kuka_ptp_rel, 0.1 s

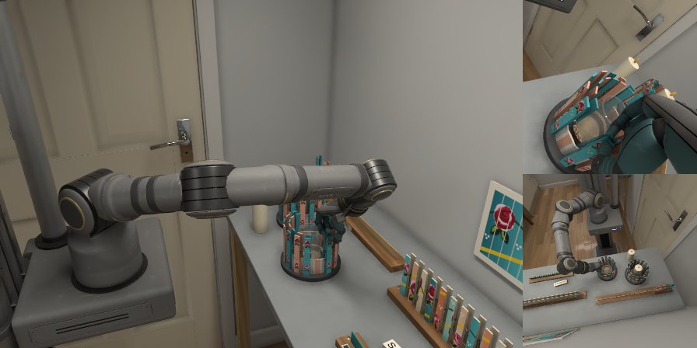R joints 47 71 66 61 -25 86 -102, 525 -55 102, 0 0 -100, -24 97 0, 2, tips 15 28 90, 15 47 91, 5 38 53. Torso joints 587. Base. Camera 158 -752 634, 27 86 -43, 95 -30 -2

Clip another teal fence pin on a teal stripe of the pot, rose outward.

GRIP(1.3)
SET_thumb({thumb_x 0.0, thumb_y -4.0, thumb_z 2.0})
SET_index({index_x -0.5, index_y 4.1, index_z 2.0})
